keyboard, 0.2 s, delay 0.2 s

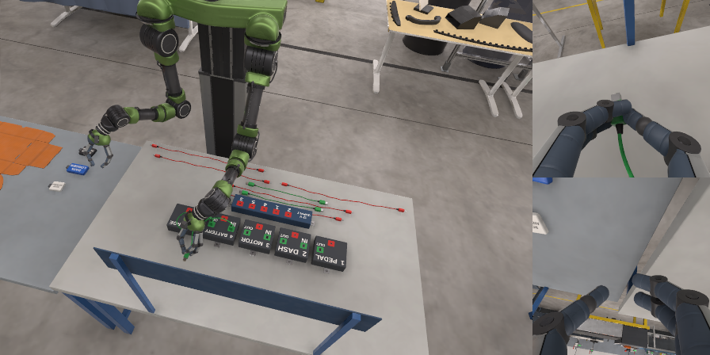R -665 1096 918, -12 81 -57, 98 19 6, 27, tips 0 -23 146, 12 21 147, -12 21 146. L -216 1128 529, -21 65 -73, -89 19 42, 0, tips 0 10 144, 12 2 142, -12 -16 147. Base. Camera 1203, 6 78 63, 100 -8 0

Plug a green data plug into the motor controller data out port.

L> d20 r11 w6 i5 q5 j4
